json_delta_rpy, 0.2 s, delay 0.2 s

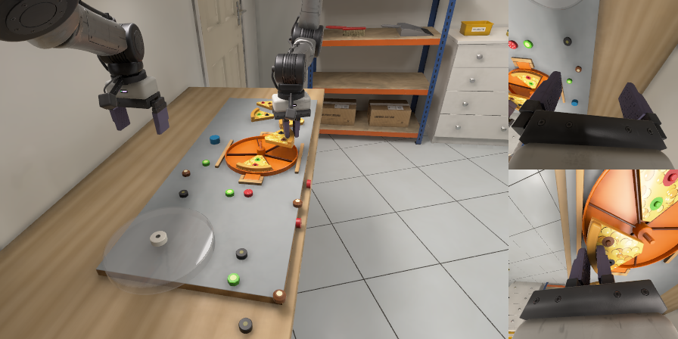R 79 -7 87, 0 0 -100, 94 35 0, 15. L 375 230 198, 0 0 -100, 100 -3 0, 94. Base. Camera -70 800 495, 26 -80 -54, -96 -27 -6

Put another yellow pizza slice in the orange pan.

{"right": {"position": {"x": -0.2, "y": 0.4, "z": -0.9}, "rotation": {"roll": 0.2, "pitch": 0.0, "yaw": 0.2}, "grip": 0.06}}
